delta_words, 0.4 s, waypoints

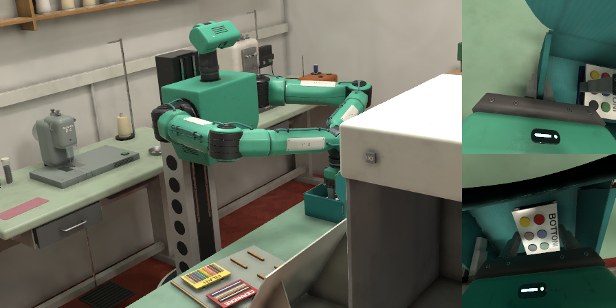R 288 813 1830, 0 100 1, -69 1 -72, 79. L 383 819 1933, 45 79 -42, -68 -1 -73, 9. Base. Camera 1650, -3 32 95, 100 8 0

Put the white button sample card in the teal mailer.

R down 13 tipaway 0 open 15 L right 1 down 8 near 1 tipnear 1 tipright 1 close 9 B500500500
